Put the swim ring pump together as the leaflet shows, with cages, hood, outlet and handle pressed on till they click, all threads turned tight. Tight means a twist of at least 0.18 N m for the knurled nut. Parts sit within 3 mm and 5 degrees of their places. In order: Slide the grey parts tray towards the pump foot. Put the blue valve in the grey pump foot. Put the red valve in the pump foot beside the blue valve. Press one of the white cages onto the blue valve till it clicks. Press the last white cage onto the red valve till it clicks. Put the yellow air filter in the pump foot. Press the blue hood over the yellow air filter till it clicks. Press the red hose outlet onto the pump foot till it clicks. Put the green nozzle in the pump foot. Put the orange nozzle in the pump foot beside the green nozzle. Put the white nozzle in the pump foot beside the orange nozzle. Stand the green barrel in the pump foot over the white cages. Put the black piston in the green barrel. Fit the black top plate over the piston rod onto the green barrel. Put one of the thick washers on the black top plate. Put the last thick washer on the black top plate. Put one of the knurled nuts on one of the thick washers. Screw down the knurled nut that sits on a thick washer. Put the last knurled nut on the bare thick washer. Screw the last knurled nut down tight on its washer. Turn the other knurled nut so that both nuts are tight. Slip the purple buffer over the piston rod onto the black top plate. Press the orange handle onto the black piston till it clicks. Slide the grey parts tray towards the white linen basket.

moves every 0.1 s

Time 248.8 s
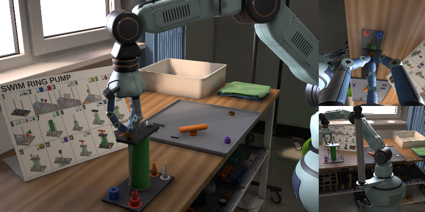C519 R480588470501600503446498584008t500487647i509506646m490507647e561515497

R500505500501556501500
R500505500501555501500i504504502
R500505500501555502500
R500505500501556502500m495499502
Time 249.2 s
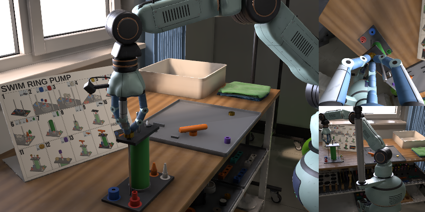C519 R480588470501600503515497599009t500487647i510507646m490507646e561515497

R500505499500556501500
R500504499500552501500
R500500499501533501500
R500497499500508500500m494499502
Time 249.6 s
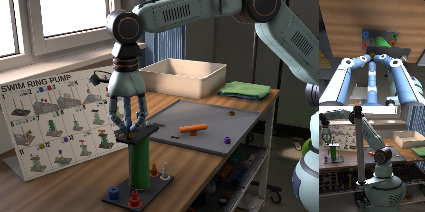C519 R480588470501600503581498559010t500487647i512509647m489506647e561515497

R500497499500480499500i502500501
R500498501500457499500i499497499m500500499
R500499500499447499500i498497499m503501499
R500499500499445499500i497497499m504501499
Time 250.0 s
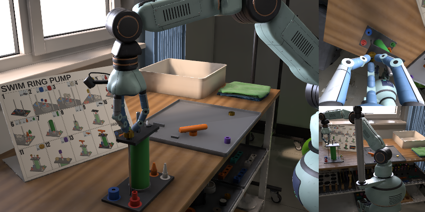C519 R480587470501600503541497591012t500487647i513508647m486506647e561515497

R500500500499445498500
R500500500499445498500
R499500500499445499500
R500500500499445499500
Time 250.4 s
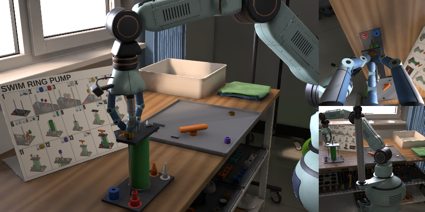C519 R480587470501600503461498592009t500487647i511506647m489507647e561515497

R500500500499445498500
R500500500499445498500
R500501500499445499500
R500500500499445499500
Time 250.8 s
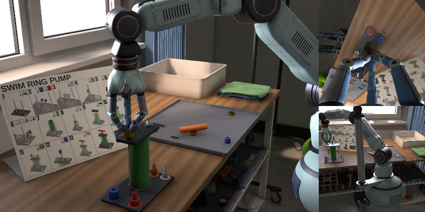C519 R480587470501600502406500533009t500487647i511506647m489507647e561515497

R500500500499445499500
R500500500500445499500
R500500500500446499500
R500500500499445498500
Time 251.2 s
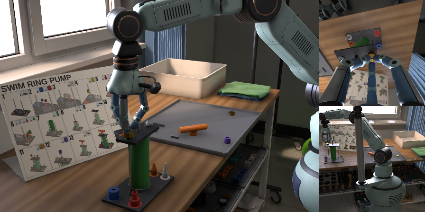C519 R480587470500600503412501453009t500487647i511506647m489507647e561514497

R500500500499445498500
R500500500499445499500
R500500500500445499500
R500500500500445499500
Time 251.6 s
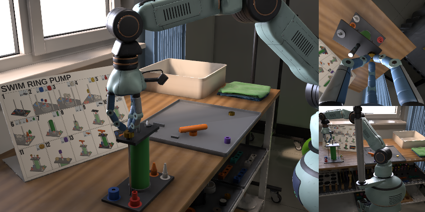C519 R480587470500600503475503403009t500487647i511506647m489507647e561514498

R500500500499445498500
R500500500499445498500
R500501500499445499500
R500500500499446499500
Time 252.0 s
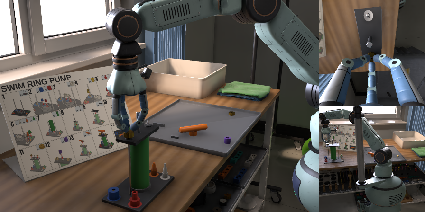C519 R480587470501600502555501416009t500487647i511506647m489507647e561515498

R500500500500445499500
R500500500500445499500
R500500500499446499500
R500500500499449499500
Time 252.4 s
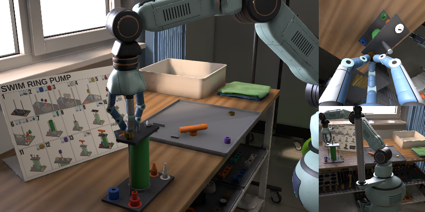C519 R480587470501600502599500483009t500487647i511506647m489507647e561515497

R500500500500468499500
R500500500500488499500
hold
hold
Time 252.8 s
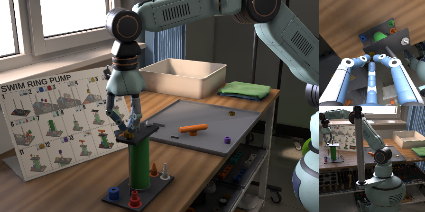C519 R480587470501600503599498512009t500487647i511506647m489507647e561515497

R500505500
R500509500500504500500
R500507500500523501500
R499506500501543501500
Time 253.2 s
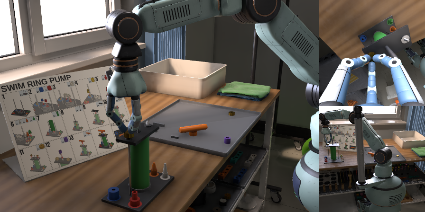C519 R480588470501600502600499506009t500487647i511505647m489506646e561515498

R499506500501554501500
R499506500501555501500i500502500
R499506500501556501500
R500506500501556501500
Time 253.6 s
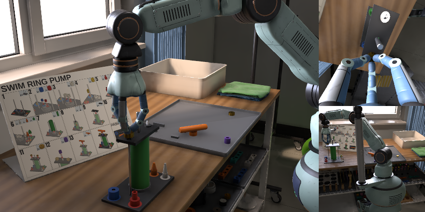C519 R480588470500600502567501426009t500487647i511505646m490506646e561515498

R500505500501555501500m499500501
R500505500502555500500
R500505500501556500500i500503501
R500505500501556501500m498500501
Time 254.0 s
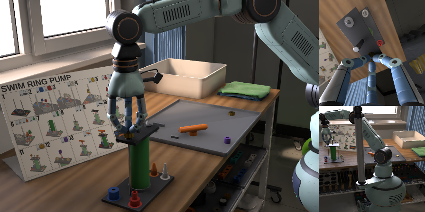C519 R480589470500600502492502400008t500487647i511505646m490506646e561515497

R500505501501556501500
R500505500501556501500
R500505500501556500500i500504502m497500502
R500505500501555500500
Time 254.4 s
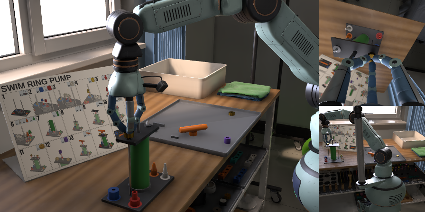C519 R480589470500600502421501439008t500487647i510505646m490507646e561515497

R500505500501555501500t500500499i501504502m497499502
R500505500501556501500
R500505500501556501500i502505502
R500505500501556500500
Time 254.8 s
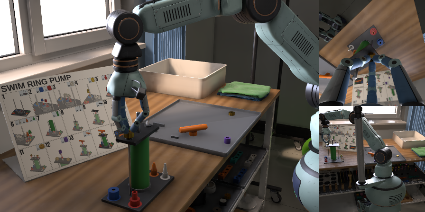C519 R480589470500600503401499517008t500487646i510505646m490507647e561515497

R501505500500556500500
R500505500500556501500i503505502
R500505500501555501500m497498501
R500505499501556501500
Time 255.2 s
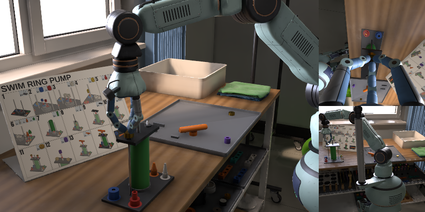C519 R480589470500600502437498578008t500487646i510506646m490507647e561515497

R500505499501556501500
R500505499501556501500i504504502m497498501
R500505499501556501500
R500505499500556501500m497497501
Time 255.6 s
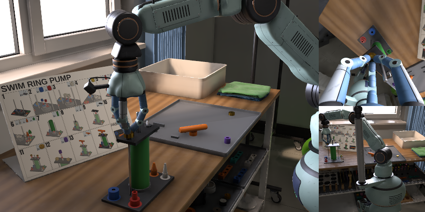C519 R480589470501600503526497597009t500487646i510507646m490507647e561515497

R500505499500555502500i504503502
R500504499501552501500m496497501
R500500499501533500500i504502502
R499497500500509500500i504502502
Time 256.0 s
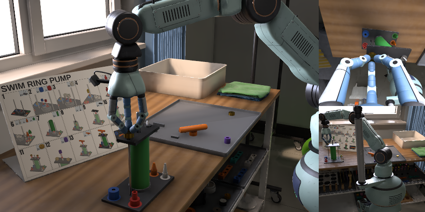C519 R480589470501600503581497559010t500487646i511508647m489504647e561515497

R500496500500479500500m497500501
R500498500499457499500i500499500m501502500
R500500500499447499500i498497498m503502499
R500500500499445499500i497497498
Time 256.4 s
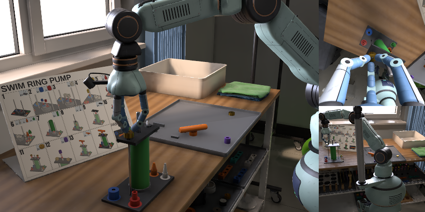C519 R480588470501600503541497591012t500487646i513508648m487505647e561515497

R500499500499445499500
R500500500499445498500
R500500500499446498500
R500500500499445499500
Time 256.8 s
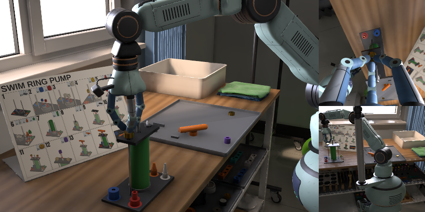C519 R480588470501600502470498595010t500487646i511507646m489506647e561515497

R500500500499446499500
R500500500500446499500
R499501500500445499500
R500500500499445498500
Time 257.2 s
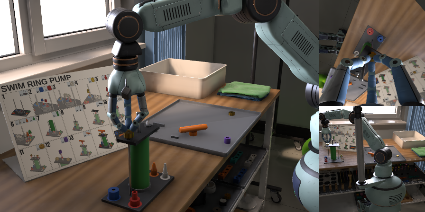C519 R480588470500600503406499533009t500487646i511506646m489506647e561515497

R500500500499445498500
R500500500499445499500
R500500500499445499500
R500500500499445498500
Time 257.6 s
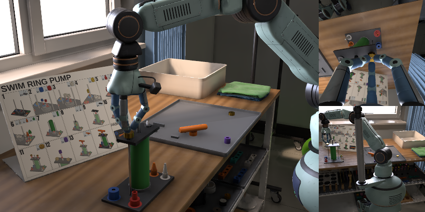C519 R480587470500600502412501453009t500487646i511506646m489506647e561514498

R500500500500445498500
R500500500500445499500
R500500500499445499500
R500500500499445498500
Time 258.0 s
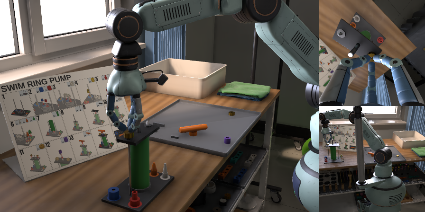C519 R480587470501600502476503403009t500487646i511506646m489506647e561514497

R500500500499446498500
R500500500499446499500
R500500500499446499500
R500500500499445499500
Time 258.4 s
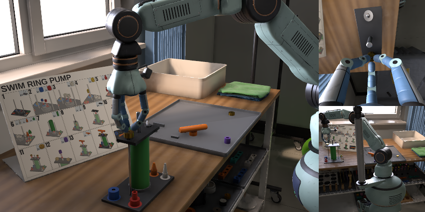C519 R480587470501600502555501416009t500487646i511506646m489506647e561515498

R500501500499445499500
R500500500500445499500
R500500500500445499500
R500500500499449499500
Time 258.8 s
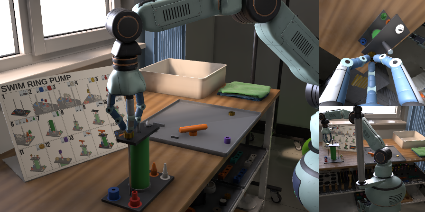C519 R480588470501600503599500484009t500487646i511506646m489506647e561515497

R500500500499468499500
hold
hold
hold
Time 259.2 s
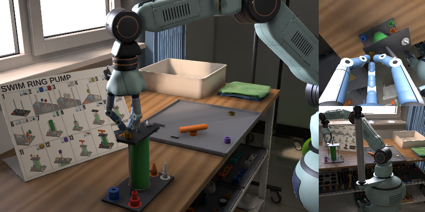C519 R480588470501600502599499512009t500487646i511506646m489506647e561515497

R500505500
R500509500500504500500
R500507500500523501500
R499505500501543501500
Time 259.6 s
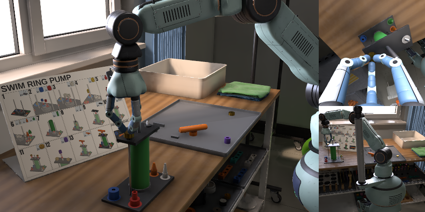C519 R480589470500600502600500497009t500487646i511506646m490506646e561515498

R499505500501553501500
R500505500501556501500t500504498i495498498m504498498
R500505501501556501500t500507497i491496496m508495496
R500505500501556501500t500509496i488495494m511494494
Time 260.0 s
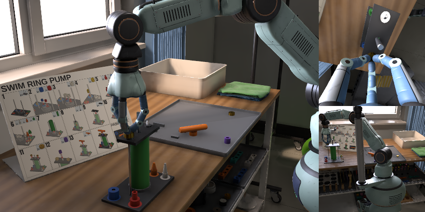C519 R480589470500600502567501426004t500488646i509504645m492505644e561515498

R500504500501555501500
R501503499501556501500t500506497i494498497m505498497
R501503498501556501500t500504498i496499498m503499498
R501503498500556501500t500503499i498500499m502500499
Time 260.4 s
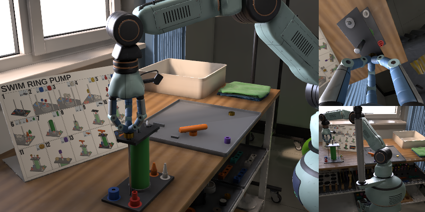C519 R480589470500600503491503400000t500490645i506502643m494502643e561515497

R500503498500555501500t500502499i499500500m501500500
R500503498500556501500
R500503498500556501500i499501500m501500500
R500503498500555501500m501501500
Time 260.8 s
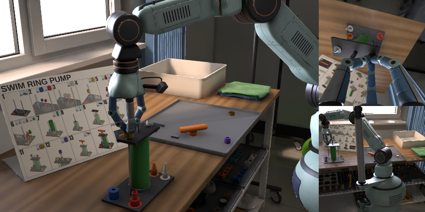C519 R480589470501600503421502439001t500489645i507502644m493502644e561515498

R500503498501556501500
R499503498501555501500t500502499
R499503498500555502500
R499503499500555502500
